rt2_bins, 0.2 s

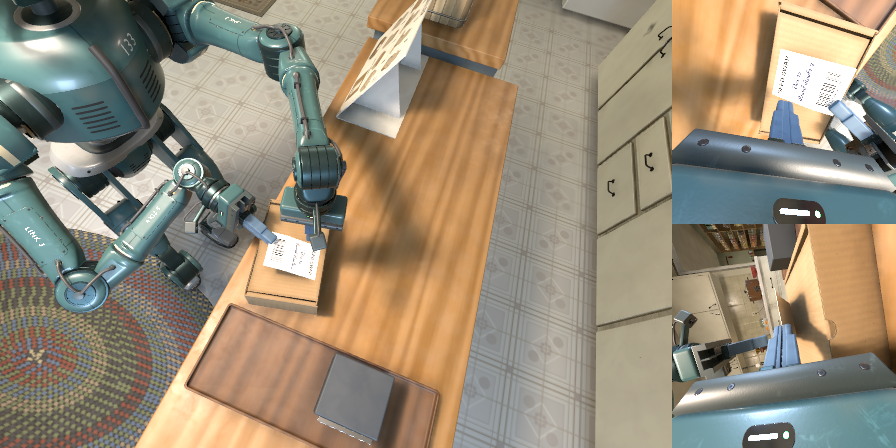R 506 -30 115, 98 -3 -22, -22 -10 -97, 0. L 581 15 150, 2 -5 -100, -90 -43 0, 0. Base. Camera 742 -232 762, -20 43 -88, 83 56 9

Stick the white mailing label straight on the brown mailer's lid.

0 126 127 117 128 128 128 255 132 117 113 127 128 128 255 128 128 128
